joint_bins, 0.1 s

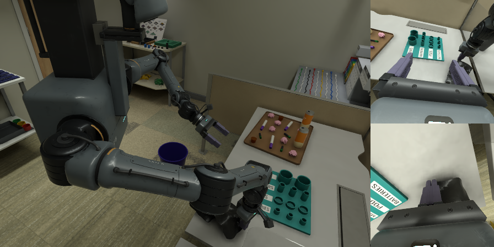R joints 86 13 -118 64 -62 8 14, 569 -128 761, 0 0 -100, -77 -64 0, 2. L joints 87 71 -119 133 8 -33 -101, 496 171 966, 78 -45 -43, -50 -87 0, 94. Torso joints 374. Base. Camera 291 -636 1581, 3 83 -56, 100 -1 4

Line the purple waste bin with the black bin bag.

134 131 132 137 123 128 132 1 128 128 128 128 128 128 128 255 128 128 128 128
